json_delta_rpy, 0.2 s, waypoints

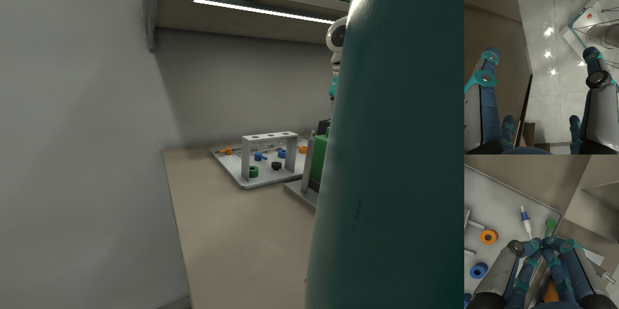R 111 -698 128, -19 -27 -94, -56 82 -12, 3, tips 0 -8 124, 9 0 123, 0 8 124, -7 0 124. L 357 398 277, 0 0 -100, 0 -100 0, 126, tips 0 73 123, 73 0 123, 0 -73 123, -73 0 123. Base. Head -60 20. Camera 123 -80 220, 47 -81 -35, -86 -51 0

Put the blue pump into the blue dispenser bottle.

{"right": {"position": {"x": -0.2, "y": -2.4, "z": -4.2}, "rotation": {"roll": 2.1, "pitch": -0.5, "yaw": 0.5}, "grip": 0.11, "thumb": {"thumb_x": 0.0, "thumb_y": -11.0, "thumb_z": -1.0}, "index": {"index_x": 9.0, "index_y": 0.0, "index_z": 0.0}, "middle": {"middle_x": 0.0, "middle_y": 10.0, "middle_z": -1.0}, "ring": {"ring_x": -11.0, "ring_y": 0.0, "ring_z": -1.0}}, "left": {"position": {"x": 0.1, "y": -0.3, "z": 0.1}}, "base": {"forward": -0.1, "left": 0.0, "turn_left": 0.0}}
